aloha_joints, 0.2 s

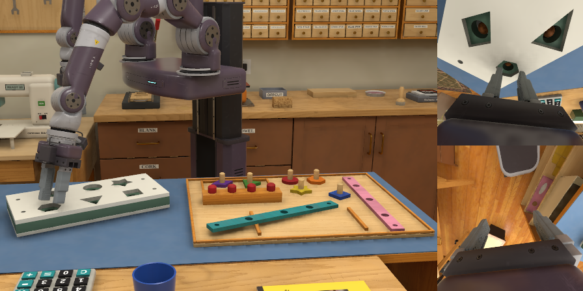R joints -12 14 31 123 0 13 12, 324 -133 167, 0 0 -100, 0 100 0, 94. L joints 15 52 28 69 -17 12 27, 573 339 69, 30 15 -94, -43 90 0, 34. Torso joints 841. Base. Camera 925 1454 501, -57 -77 -27, -80 60 0
[0.258, 0.914, 0.487, 1.197, -0.305, 0.215, 0.478, 0.36, -0.209, 0.244, 0.534, 2.142, -0.005, 0.222, 0.214, 1.00, 0.841, 0.000, 0.000, 0.000]

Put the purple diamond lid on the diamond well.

[0.310, 0.872, 0.442, 1.352, -0.284, 0.169, 0.421, 0.36, -0.210, 0.228, 0.574, 2.118, -0.005, 0.222, 0.215, 1.00, 0.844, 0.000, 0.000, 0.000]
